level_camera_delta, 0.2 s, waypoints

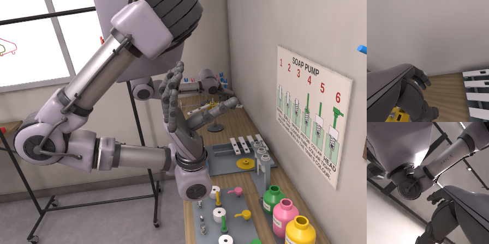R 19 153 443, 65 -75 -12, -76 -65 -8, 96, tips 15 -12 123, 26 105 124, 5 106 125, -16 106 122, -40 102 103. L 156 569 1252, 0 100 1, -80 1 -60, 51, tips 14 -14 125, 23 -79 125, 5 -79 125, -11 -40 66, -27 -38 59. Base. Camera 747, -6 44 90, 99 14 0

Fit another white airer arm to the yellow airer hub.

Rt500500500i500500500m500500500r500500500 L498526468500518500499t500500500i500500500m500500500r500500500l500500500
